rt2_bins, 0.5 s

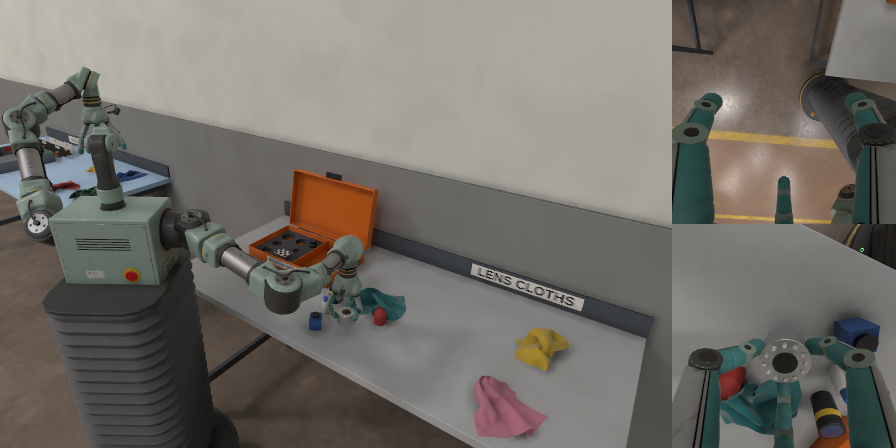R 48 -674 75, 0 0 -100, 72 70 0, 51, tips 0 -33 146, 30 18 146, -28 16 146. L 493 251 494, 0 0 -100, 0 -100 0, 142, tips 0 82 147, 71 -41 147, -71 -41 147. Base. Camera -1145 -650 966, 90 1 -43, 1 -100 1

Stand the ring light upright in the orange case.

0 175 146 166 129 129 133 189 128 128 128 128 128 128 128 128 128 128 128 128 128 128 128 0 128 128 128 128 128 128 128 128 128 128 128 128
